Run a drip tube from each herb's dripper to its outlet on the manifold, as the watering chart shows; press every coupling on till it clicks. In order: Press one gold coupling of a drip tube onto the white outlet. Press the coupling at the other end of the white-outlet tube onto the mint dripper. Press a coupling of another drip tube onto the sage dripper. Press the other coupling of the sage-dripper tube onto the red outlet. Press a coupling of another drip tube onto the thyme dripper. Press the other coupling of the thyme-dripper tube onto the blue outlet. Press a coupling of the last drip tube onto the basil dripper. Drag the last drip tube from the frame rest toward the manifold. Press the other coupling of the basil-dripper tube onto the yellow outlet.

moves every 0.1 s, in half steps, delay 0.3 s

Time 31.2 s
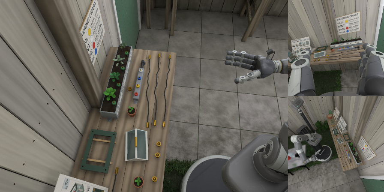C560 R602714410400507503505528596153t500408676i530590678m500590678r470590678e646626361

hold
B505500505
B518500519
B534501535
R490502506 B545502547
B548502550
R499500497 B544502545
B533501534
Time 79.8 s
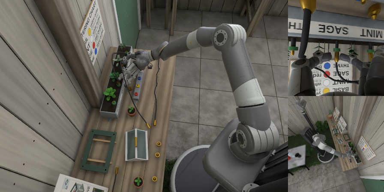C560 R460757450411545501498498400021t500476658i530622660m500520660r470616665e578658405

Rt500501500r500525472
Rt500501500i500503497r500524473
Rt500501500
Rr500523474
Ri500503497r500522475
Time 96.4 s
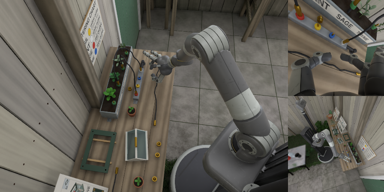C560 R504770451441578522476458588024t500475658i530622660m500522660r470625657e549638377

R519502552514478476500
R517502551514478476500
R515502547515478474500
R512502544515476474500
R510502543515476474500
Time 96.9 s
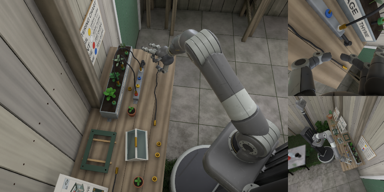C560 R509770465454586521451456575024t500475658i530622660m500522660r470625657e545643378

R509504542515478474500
R508504539514478476500
R506504538514478476500
R507504536515478474500
R505504532513478473500
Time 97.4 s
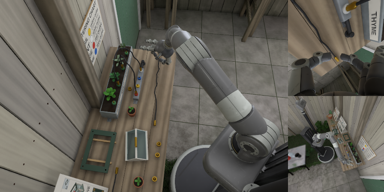C560 R513772478473593524424464553024t500475658i530622660m500522660r470625657e537654379

R502504529513478473500
R503504527514478476500
R503504527514478476500
R503504523513480477500
R501504519511484481500
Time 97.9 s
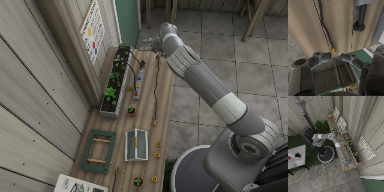C560 R515773487488595530408478533024t500475658i530622660m500522660r470625657e531662378

R502502513507488488500
R501500507504494493500
R502500504502498497500
hold
hold
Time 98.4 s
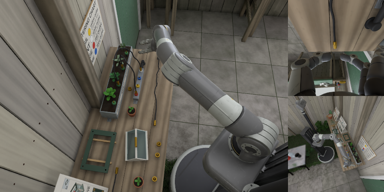C560 R516774493499592538401493515024t500475658i530622660m500522660r470625657e527669377

R499514497500504500500
R499528497500508500500
R499536497500510500500
R499538497500510500500
R499536497
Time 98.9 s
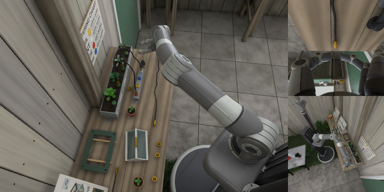C560 R516776493501592539401495516024t500475658i530622660m500522660r470625657e525672377

R501532498
R500522500
R500514500
R500508500i500502498
Ri500502498
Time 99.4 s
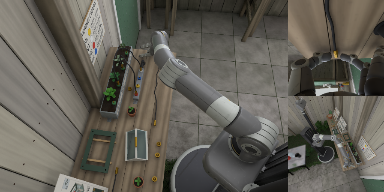C560 R516785493504592539402495521024t500475658i530622660m500522660r470625657e524678378

Ri500503497
Rt500504500m500496500
Ri500502498m500495500
Rt500504500m500495500
Rt500503500m500495500
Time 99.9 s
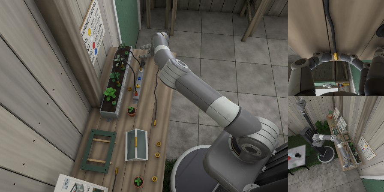C560 R516786493503592539402494521023t500476657i530623659m500522660r470625657e524678378

Rt500503501m500495500
Rm500495500
Rt500503500m500495500
Rt500499500m500499500
Rt500506496i500499500m500488493r500496503
